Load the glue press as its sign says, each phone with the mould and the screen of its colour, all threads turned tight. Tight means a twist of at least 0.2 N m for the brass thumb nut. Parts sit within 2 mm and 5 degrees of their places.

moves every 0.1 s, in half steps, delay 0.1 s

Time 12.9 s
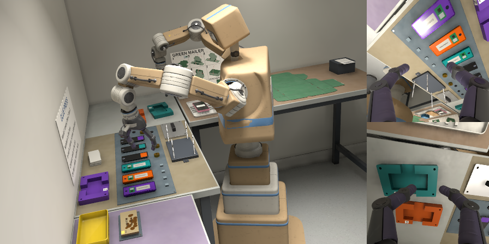C523 R456671770500600500528500404041t500471646i500528647e511590767 L444660582511597522409500542068t500543646i500458647e488588544

B505502502
hold
hold
hold
hold
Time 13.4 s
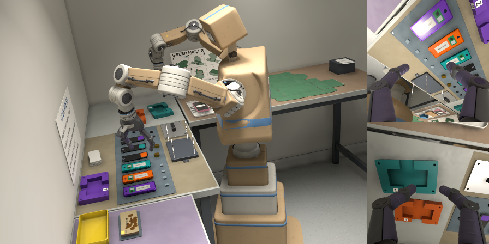C523 R454671769500600500528500404041t500471646i500528647e509590766 L443660581511597522409500541068t500543646i500458647e487588544

hold
R498518494 L505494522
R495538488 L510492544
R491556482500498500500 L513490563
R489562481e474548503 L514488571
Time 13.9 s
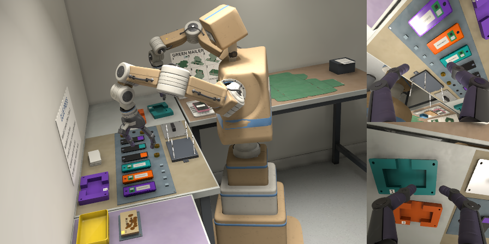C523 R453678767501600500529500404041t500471646i500528647e507594767 L445659589510597522409500541068t500543646i500458647e485588546

R491558482500498502500 L514492567
R495548488 L511498555
R498534492 L510504534
R500522496e490528503 L507508518
R502510498
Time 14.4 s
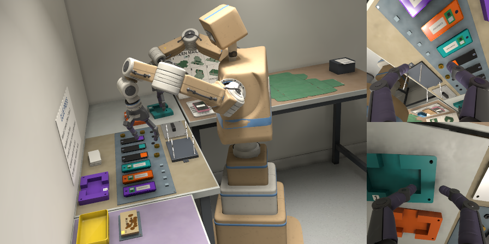C523 R450690764500600501530501405041t500471646i500528647e503601768 L447659601510597522409501541068t500543646i500458647e483587550

L502500502
hold
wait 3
R504496500
R504494500
hold
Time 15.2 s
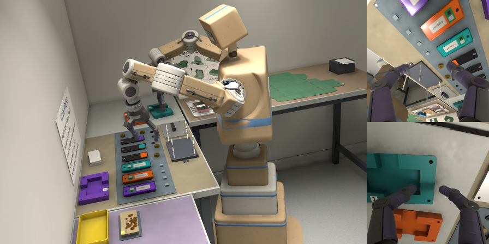C523 R451691764500600500530500404041t500471646i500528647e503603769 L447660601511597522409500541068t500543646i500458647e482588550

hold
R504498500
hold
R504506500498498500500
R502518500
R502528500
R500530498500500500500
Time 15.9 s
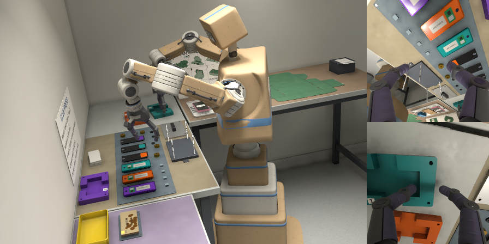C523 R451694764500600499530499405041t500471646i500528647e503605769 L447660601511597522409500541068t500543646i500458647e482588550

R502524500
R504516500
R504510500
hold
hold
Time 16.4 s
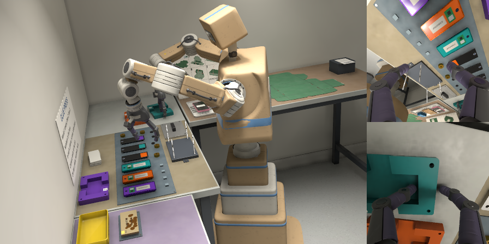C523 R451699764500600499530499405041t500471646i500528647e502608769 L447660601511597522409500541068t500543646i500458647e482588550

hold
R502496500t500504500i500495500
hold
R502496500t500504500i500495500
Rt500504500i500495500
Rt500504500i500495500
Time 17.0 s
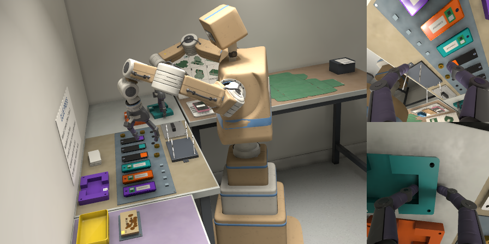C523 R451699764500600500530500405031t500475646i500523647e502608769 L447660601511597522409500541068t500543646i500458647e482588550

Rt500504500i500495500
Rt500504499i500493498
Rt500515495i500478491
Rt500524489i500465482
Rt500527487i500462478
Rt500527487i500461478
Ri500461479
R502494500
R502490500
R502484498
